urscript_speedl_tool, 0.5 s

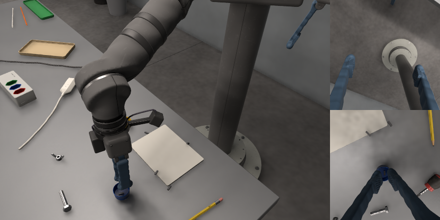R -98 540 343, 5 99 -13, 41 -14 -90, 12. L 389 349 593, 0 100 0, -85 0 53, 124. Camera 596, 0 68 73, 100 0 0

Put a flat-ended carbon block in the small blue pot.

speedl(in_tool([0.000, 0.001, -0.005, 0.00, 0.00, 0.00]), a=5) # right
rq_move(230) # right
speedl(in_tool([0.000, 0.000, 0.000, 0.00, 0.00, 0.00]), a=5) # left
rq_move(0) # left
